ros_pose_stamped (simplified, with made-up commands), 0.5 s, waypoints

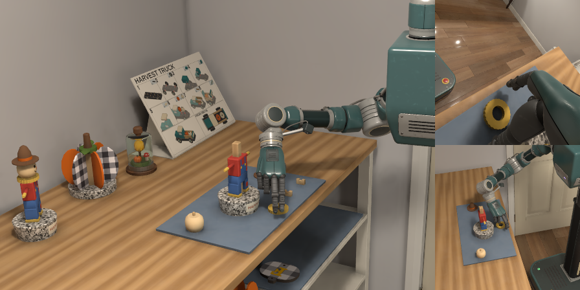R 417 -69 43, -1 1 -100, -34 94 1, 96, tips 15 -12 123, 23 103 125, 6 106 125, -10 40 66, -22 39 60. Base. Camera -116 1485 816, 39 -85 -35, -92 -40 -5
pose: {position: {x: 0.4168, y: -0.0692, z: 0.0430}, orientation: {x: 0.171, y: -0.985, z: -0.006, w: 0.002}}
gripper: {position: 0.0960}
thumb: {thumb_x: 0.0152, thumb_y: -0.0122, thumb_z: 0.1230}
index: {index_x: 0.0234, index_y: 0.1034, index_z: 0.1251}
middle: {middle_x: 0.0063, middle_y: 0.1063, middle_z: 0.1254}
ring: {ring_x: -0.0099, ring_y: 0.0404, ring_z: 0.0656}
little: {little_x: -0.0217, little_y: 0.0388, little_z: 0.0598}
base: {forward: 0.0000, left: 0.0000, turn_left: 0.000}

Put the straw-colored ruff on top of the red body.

pose: {position: {x: 0.4185, y: -0.0695, z: 0.0293}, orientation: {x: 0.171, y: -0.985, z: -0.004, w: -0.001}}
gripper: {position: 0.0752}
thumb: {thumb_x: 0.0153, thumb_y: 0.0030, thumb_z: 0.1243}
index: {index_x: 0.0233, index_y: 0.0919, index_z: 0.1256}
middle: {middle_x: 0.0062, middle_y: 0.0913, middle_z: 0.1254}
ring: {ring_x: -0.0100, ring_y: 0.0404, ring_z: 0.0650}
little: {little_x: -0.0214, little_y: 0.0388, little_z: 0.0598}
